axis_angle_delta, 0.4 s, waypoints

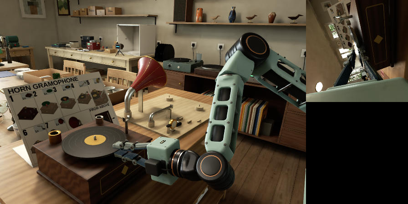R 561 376 949, 98 -2 -19, -19 0 -98, 14. Base. Camera 175 780 1291, 54 -78 -33, -82 -57 2

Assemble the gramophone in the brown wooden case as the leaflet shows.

position: -3.4 0.0 2.1; rotation: 0.04 1.00 -0.05 4.3
